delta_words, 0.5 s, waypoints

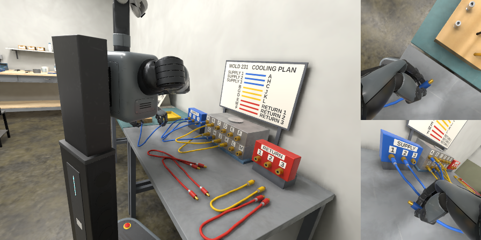R -93 398 1143, 12 98 13, 91 -6 -40, 9, tips 17 32 123, 25 58 125, 6 56 125, -14 42 56. L -240 403 1150, 81 57 16, 56 -82 10, 9, tips 17 -36 122, 25 -62 125, 6 -60 124, -14 -43 56. Base. Camera 1279, 2 30 95, 100 -8 0

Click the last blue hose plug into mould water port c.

R right 20 up 57 tipaway 0 close 8t505535484i499483493m500483491r500500500 L right 19 up 34 away 18 tipaway 14 cw 2 tipleft 3 close 8t504469486i498519493m500515493r500500500 B500500500
